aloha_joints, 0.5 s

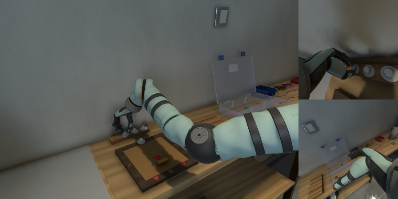R joints 109 81 -37 142 -119 99 -64, 375 -83 382, 23 78 -58, 88 -42 -22, 81, tips 13 -10 103, 18 89 104, 3 90 105. L joints 34 62 9 66 54 -95 76, 526 675 38, 0 0 -100, -43 -90 0, 17, tips 13 -24 104, 20 -54 105, 6 -54 105. Torso joints 172. Base. Camera -121 669 413, 92 -14 -37, -17 -98 -5
[0.600, 1.080, 0.152, 1.146, 0.938, -1.654, 1.331, 0.22, 0.013, -0.024, 0.104, 0.020, -0.054, 0.105, 0.006, -0.054, 0.105, 1.907, 1.406, -0.645, 2.477, -2.073, 1.726, -1.124, 1.00, 0.013, -0.010, 0.103, 0.018, 0.089, 0.104, 0.003, 0.090, 0.105, 0.172, 0.000, 0.000, 0.000]

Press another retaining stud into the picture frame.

[0.592, 1.066, 0.142, 1.138, 0.919, -1.628, 1.332, 0.05, 0.013, -0.030, 0.105, 0.020, -0.044, 0.106, 0.006, -0.046, 0.105, 1.907, 1.405, -0.646, 2.476, -2.074, 1.726, -1.123, 1.00, 0.013, -0.010, 0.103, 0.018, 0.089, 0.104, 0.003, 0.090, 0.105, 0.172, 0.000, 0.000, 0.000]
